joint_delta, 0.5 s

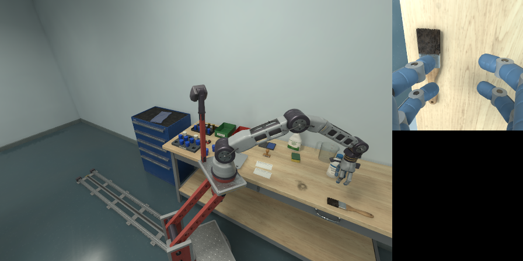R joints 27 56 64 0 60 -68, 817 -326 158, 1 0 -100, 76 66 0, 48, tips 18 -32 146, 18 32 146, -18 32 147, -18 -32 146. Torso joints 572. Base. Camera -268 -782 984, 28 83 -48, 94 -34 -5

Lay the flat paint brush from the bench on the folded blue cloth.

R500499501499499501501t500500500i500501500m500500500r500499500 B549433475
